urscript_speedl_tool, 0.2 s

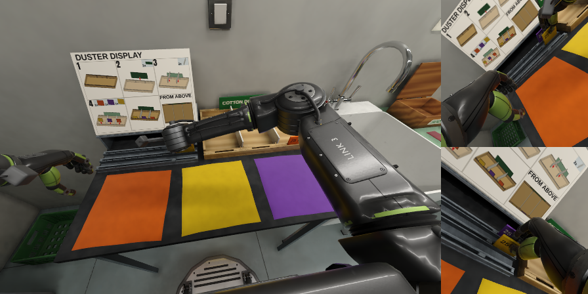R -150 445 430, -3 98 21, -15 -21 97, 2, tips 15 43 123, 21 59 126, 4 60 124, -12 65 122, -27 66 109. L -388 371 220, 0 100 0, -6 1 -100, 50, tips 15 -14 125, 21 -79 125, 4 -79 125, -12 -80 122, -27 -82 109. Base. Head -8 47. Camera 513, 0 73 68, 100 0 0

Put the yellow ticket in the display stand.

speedl(in_tool([-0.042, 0.019, -0.120, 0.00, 0.00, 0.00]), a=5) # right
rq_move(255) # right
set_thumb([0.000, 0.000, 0.000]) # right
set_index([0.000, 0.000, 0.000]) # right
set_middle([0.000, 0.000, 0.000]) # right
set_ring([0.000, 0.000, 0.000]) # right
set_little([0.000, 0.000, 0.000]) # right
speedl(in_tool([0.000, 0.000, 0.000, 0.00, 0.00, 0.00]), a=5) # left
rq_move(121) # left
set_thumb([0.000, 0.000, 0.000]) # left
set_index([0.000, 0.000, 0.000]) # left
set_middle([0.000, 0.000, 0.000]) # left
set_ring([0.000, 0.000, 0.000]) # left
set_little([0.000, 0.000, 0.000]) # left
set_base([0.000, 0.000, 0.00])
set_head([0.00, 0.00])
